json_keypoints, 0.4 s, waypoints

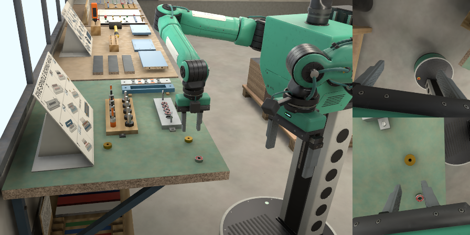R 498 -40 87, -1 -1 -100, -97 24 0, 41. L 509 431 257, 0 0 -100, 0 -100 0, 110. Base. Camera 1015 911 675, -39 -80 -46, -91 42 4
{"right": {"points": [498.6, -38.9, 207.2, 527.6, -47.3, 87.0, 468.0, -32.4, 87.3]}, "left": {"points": [508.9, 431.4, 377.3, 508.7, 366.3, 257.4, 508.7, 496.3, 257.3]}, "base": [0.0, 0.0, 0.000]}

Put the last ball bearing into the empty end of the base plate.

{"right": {"points": [504.6, 38.8, 179.1, 534.0, 31.1, 59.0, 474.4, 45.9, 59.2]}, "left": {"points": [508.7, 431.5, 377.3, 508.7, 366.4, 257.3, 508.6, 496.4, 257.2]}}
